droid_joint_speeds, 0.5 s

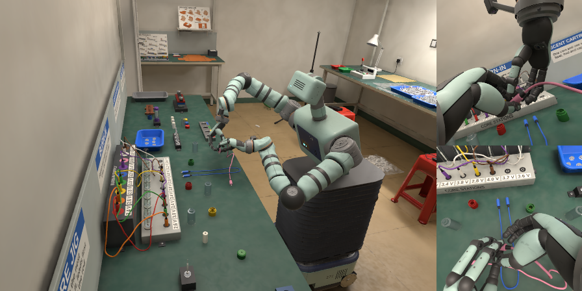R joints 136 64 -102 101 124 -62 131, 606 -53 133, -13 72 -69, 69 -43 -58, 30, tips 12 18 104, 20 61 105, 6 60 105. L joints 81 35 -55 122 20 -99 125, 603 -38 128, 67 -43 -61, -71 -14 -69, 7, tips 12 -30 105, 20 -49 105, 5 -49 105. Torso joints 72. Base. Camera 978 1099 747, -27 -85 -45, -96 28 5

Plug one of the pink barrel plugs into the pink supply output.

[0.00, 0.00, -0.01, 0.02, -0.04, 0.02, 0.02, 0.73, 0.000, 0.011, 0.000, 0.000, -0.010, 0.000, 0.000, -0.010, 0.000, 0.00, 0.00, 0.00, 0.00, 0.00, 0.00, 0.00, 1.00, 0.000, 0.000, 0.000, 0.000, 0.000, 0.000, 0.000, 0.000, 0.000, 0.000, 0.000, 0.000, 0.000]
